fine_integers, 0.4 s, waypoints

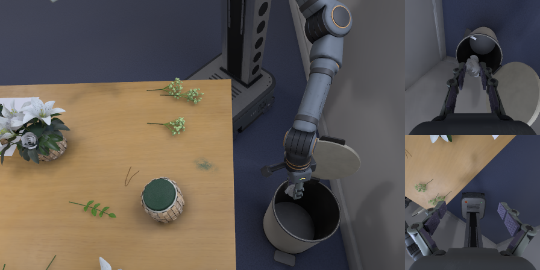R 603 27 1055, 0 0 -100, 0 -100 0, 106. L 366 654 554, 3 21 -98, -55 -81 -19, 31. Camera 719 708 1354, -30 -43 -85, -73 68 -8
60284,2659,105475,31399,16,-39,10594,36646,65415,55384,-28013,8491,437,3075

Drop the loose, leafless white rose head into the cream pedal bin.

60271,2653,105477,31404,14,-21,10597,32271,67443,44881,-26593,10488,785,2747
